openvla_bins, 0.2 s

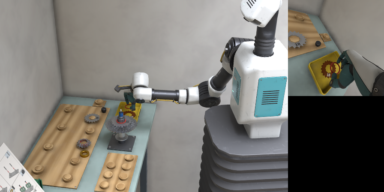R -70 55 2143, 0 86 52, -37 -48 80, 23, tips 16 21 107, 17 72 108, 6 45 64, -10 41 58, -22 41 52. Base. Camera 1208, 0 -85 -52

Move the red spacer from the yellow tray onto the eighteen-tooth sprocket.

111 124 122 130 109 117 20 128 128 128 128 128 128 128 128 128 128 128 128 128 128 128 128 128 128
